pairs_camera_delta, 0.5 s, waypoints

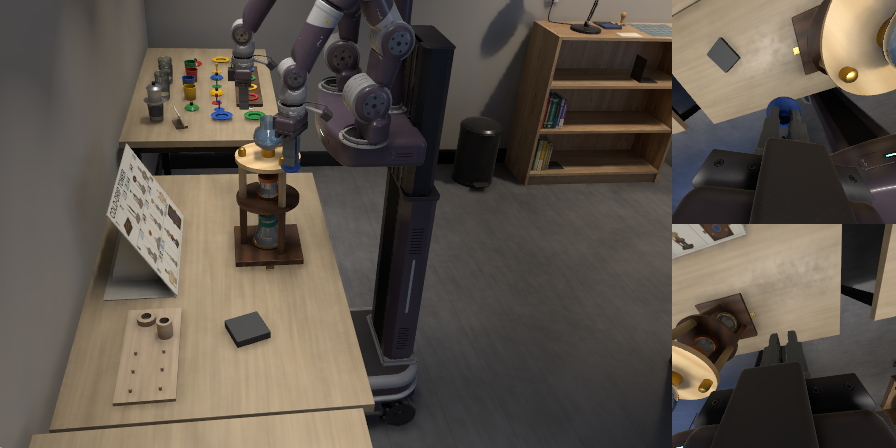R -286 -372 2000, -5 85 52, -11 -53 84, 13. L -115 -165 1643, -5 86 51, 36 -46 81, 16. Base. Camera 1103, 6 -85 -52

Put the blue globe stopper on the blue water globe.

R: position x=+0 y=+0 z=+0 | L: position x=-49 y=-140 z=+54 rotation rx=+0.5 ry=+0.1 rz=-0.2 grip=-7 | base forward=+0 left=+0 turn_left=+0.0
